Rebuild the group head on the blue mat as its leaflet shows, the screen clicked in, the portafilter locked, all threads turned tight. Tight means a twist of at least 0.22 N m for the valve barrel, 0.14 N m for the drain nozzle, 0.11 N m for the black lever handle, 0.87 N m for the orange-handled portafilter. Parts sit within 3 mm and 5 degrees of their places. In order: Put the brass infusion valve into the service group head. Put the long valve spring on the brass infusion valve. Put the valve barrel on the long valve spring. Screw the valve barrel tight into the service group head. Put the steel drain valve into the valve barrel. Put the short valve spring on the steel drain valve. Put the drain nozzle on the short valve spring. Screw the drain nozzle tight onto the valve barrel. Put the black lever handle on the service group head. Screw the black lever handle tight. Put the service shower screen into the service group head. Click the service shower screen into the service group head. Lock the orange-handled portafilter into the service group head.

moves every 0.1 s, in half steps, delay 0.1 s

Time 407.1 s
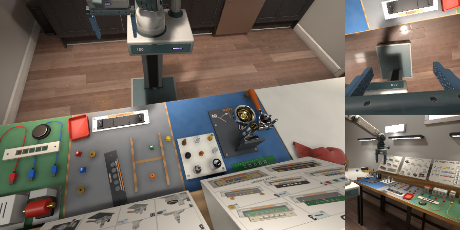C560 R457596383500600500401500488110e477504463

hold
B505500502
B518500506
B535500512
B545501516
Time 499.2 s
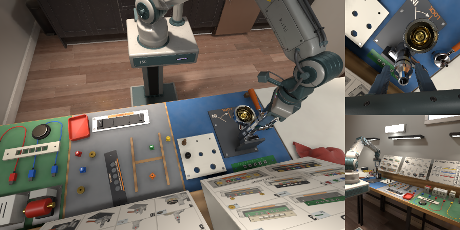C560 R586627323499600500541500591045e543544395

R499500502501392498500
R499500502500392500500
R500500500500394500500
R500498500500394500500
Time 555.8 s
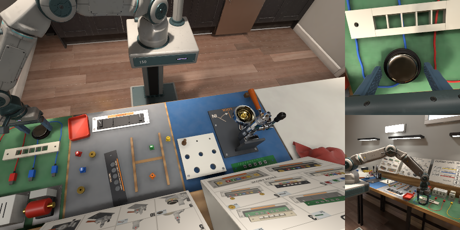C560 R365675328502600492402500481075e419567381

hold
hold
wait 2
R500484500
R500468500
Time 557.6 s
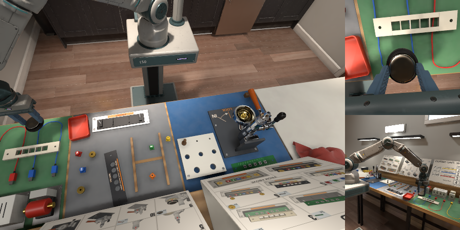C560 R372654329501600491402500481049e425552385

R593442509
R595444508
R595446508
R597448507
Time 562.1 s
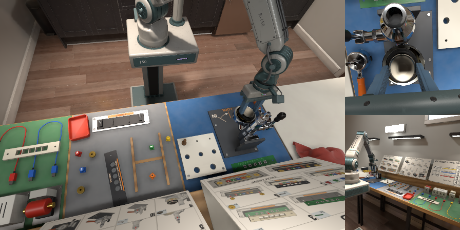C560 R583643339503598483402500480049e531531398

R498508499
R500510500
R499508502
R499506502502500501497
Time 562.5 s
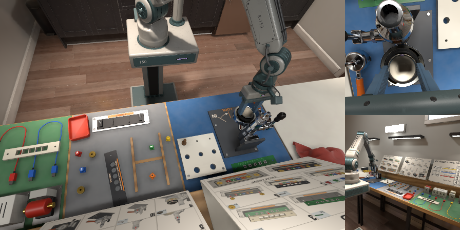C560 R583644339503598483402500480051e531532398

R499508502507500501500
R500510500512500502500
R498514499513502503494
R500500500496500499500
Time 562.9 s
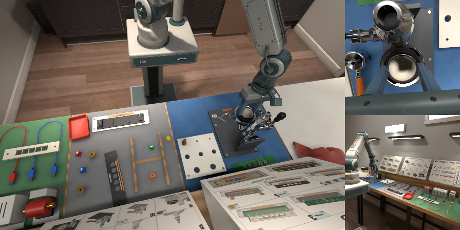C560 R583645339503599487402500480054e531533396

hold
hold
R500500497
hold
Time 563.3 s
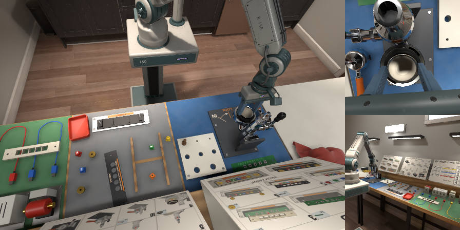C560 R583645340504599485402500480055e531532397

hold
hold
R500500500499502502500
hold
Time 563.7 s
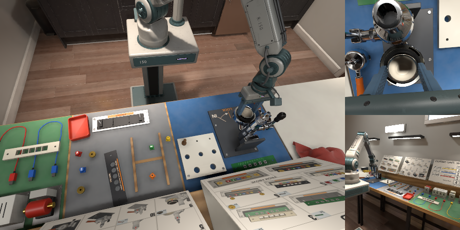C560 R583645339503599485402500480055e531532397

R500504500
R500506500503500500500
R500508500504500501500
R500512500509500502500
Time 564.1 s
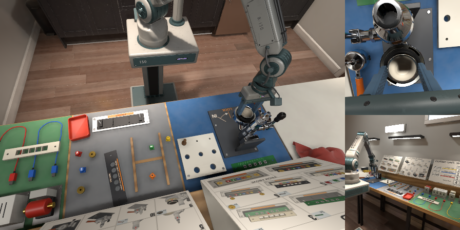C560 R583645339503599486402500480055e531533397

R500514497510500503490
R501500498500500500500
R500502500
hold
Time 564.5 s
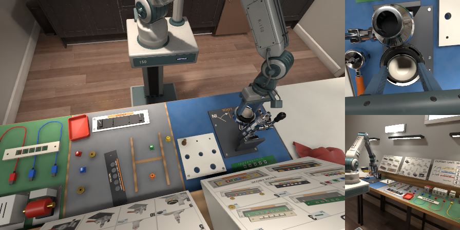C560 R583645339502599488402500480055e531534395

hold
hold
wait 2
R499502502503500500500
R499498502504498501500
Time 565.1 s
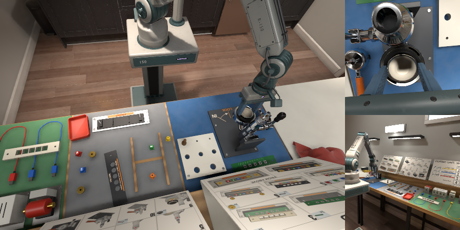C560 R583645339503599487402500480055e531533396

R499498504506498502500
R500498503504500501500
hold
R497500503
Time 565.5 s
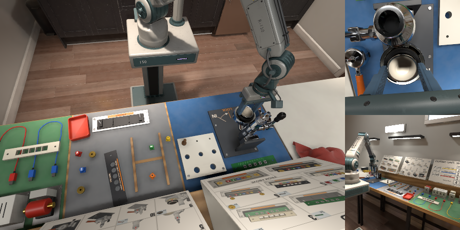C560 R583644340502600491402500480055e531534395

hold
hold
R499500504
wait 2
R497500503503500500500
R497502503
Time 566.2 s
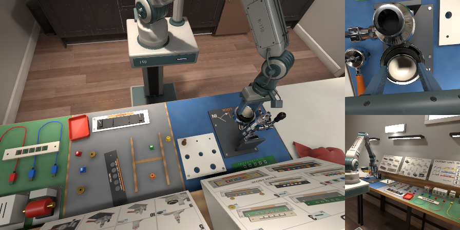C560 R583644340502599490402500480055e530533395

R497504503504500501500
R497506503506500502500
R499510502506500502500
R499512502506500502500
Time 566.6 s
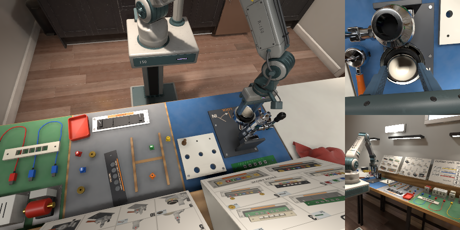C560 R583645340502600493402501480055e530534394

R499508502507498501500
hold
R499502502502500501500
hold
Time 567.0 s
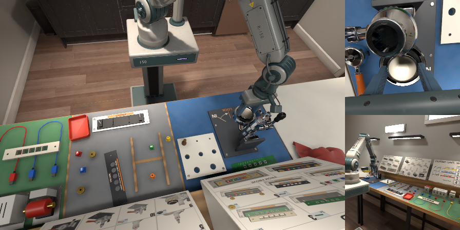C560 R583646340502600497402501479055e530536392

hold
R499500502500500500510
R499500502500500500506
hold
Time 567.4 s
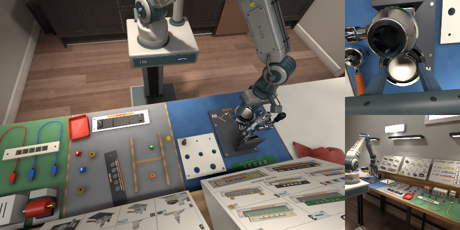C560 R583646340501600496402500479057e531536392

hold
hold
R499496494496500499500
R499494492491502498500
R499496494491502498500
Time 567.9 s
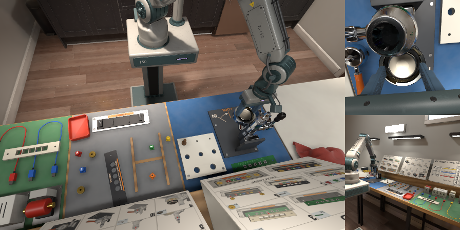C560 R583646340501600495402500479061e531536392

R501498498
hold
hold
R500500500500500500461
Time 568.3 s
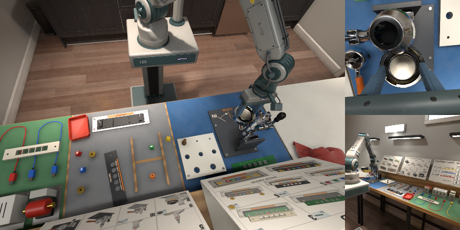C560 R583646339502600492402500480061e531535394

hold
hold
hold
hold
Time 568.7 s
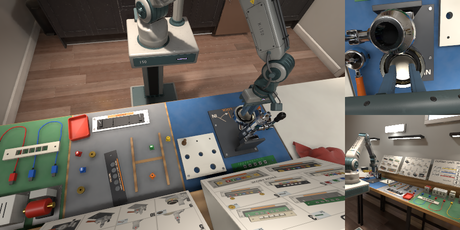C560 R583646339502600492402500480022e531535393

R498504499
R498510499
R498512499
R500512500
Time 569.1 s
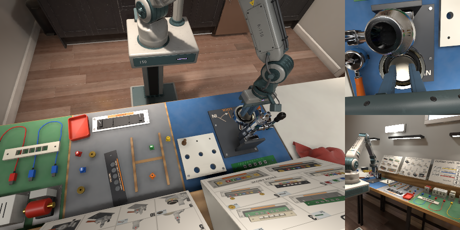C560 R583647339502600492402500480022e531535393

R499512502
R500516500
R500522500
R500526500
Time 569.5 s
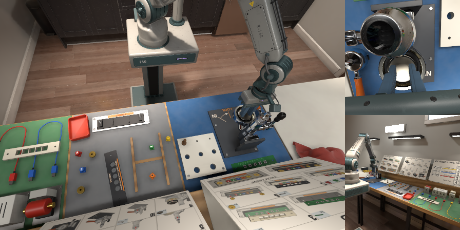C560 R583647339502600491402500480022e532536393

R500530500
R500534500
R501502498
hold
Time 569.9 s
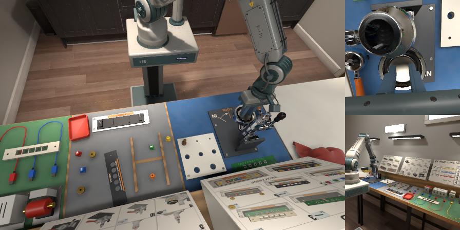C560 R583648339502600491402501480022e532536392

hold
hold
hold
hold
R497484503
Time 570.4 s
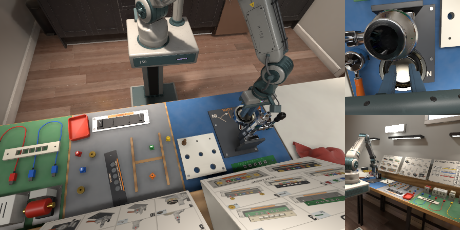C560 R583648338502600491402500480022e532536393

R501466506502500501505
R519460515
R541470526500498500514
R564488539
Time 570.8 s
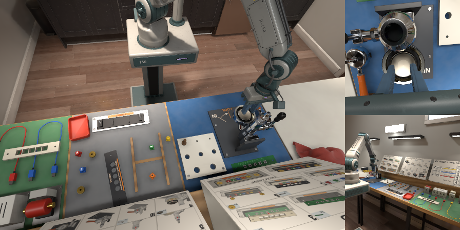C560 R584642340502600492402500480027e531534395

R576502549499500502510
R581518553
R577532551
R567552545
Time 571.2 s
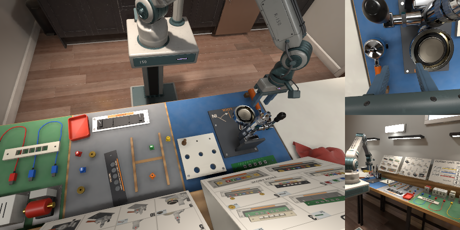C560 R599642350501600491402499480048e539537399

R558568537
R547576531
R537574525
R526560516
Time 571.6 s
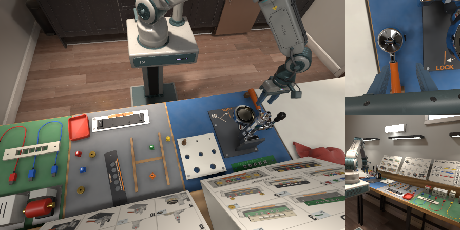C560 R612655358501600492402499480048e549547401

R517542511
R508520506
hold
hold
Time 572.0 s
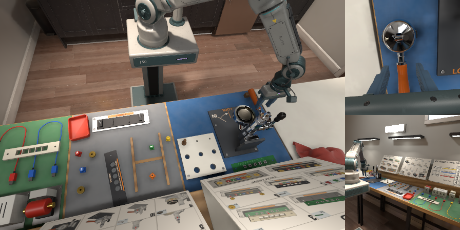C560 R616665361501600491402499480048e554553401

hold
R501516498500500500496
R501530498500500500492
R501538498
